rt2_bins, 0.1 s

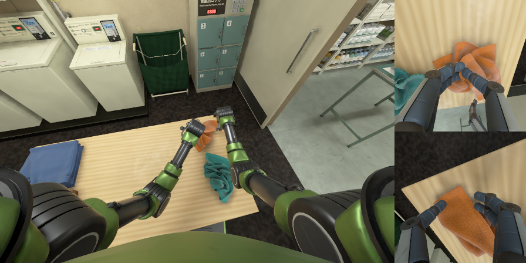R 686 -150 850, 3 0 -100, -100 3 -3, 52, tips 0 -35 145, 12 34 147, -12 34 147. L 571 15 896, 9 1 -100, 100 4 9, 0, tips 0 10 145, 12 0 146, -12 -5 147. Base. Head 0 57. Camera 109 4 1671, 54 0 -84, 0 -100 0

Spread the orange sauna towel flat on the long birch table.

0 128 128 123 128 128 128 149 128 128 128 128 128 128 128 128 128 128 128 128 128 128 128 255 128 128 128 128 128 128 128 128 128 128 128 128 128 128
